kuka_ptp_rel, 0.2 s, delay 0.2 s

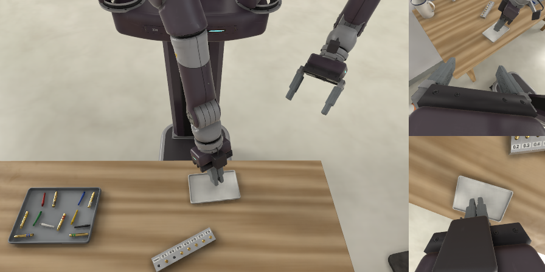R joints -33 58 28 76 4 -1 -4, 467 73 39, 27 17 -95, 54 -84 0, 7. L joints 65 29 42 114 84 49 -19, 308 319 176, 62 -44 -65, -68 -72 -17, 94. Torso joints 812. Camera 819 28 720, -59 2 -81, 1 100 1

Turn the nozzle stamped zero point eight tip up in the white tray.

R: PTP_REL {A1 0.07, A2 -1.58, A3 4.23, A4 2.36, A5 0.57, A6 -12.90, A7 -0.52}
R: GRIP(0.0)
